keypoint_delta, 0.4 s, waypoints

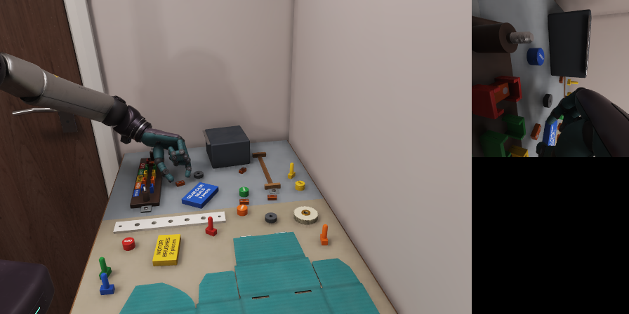R -161 456 808, 34 70 -63, 88 0 47, 17, tips 15 24 124, 15 69 125, 7 43 72, -10 40 64, -21 39 57. Base. Camera 483, -1 45 89, 100 3 0

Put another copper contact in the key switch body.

R525451454449563586457563590t500499500i500501500m500500502r500500502l500500501 B500500500
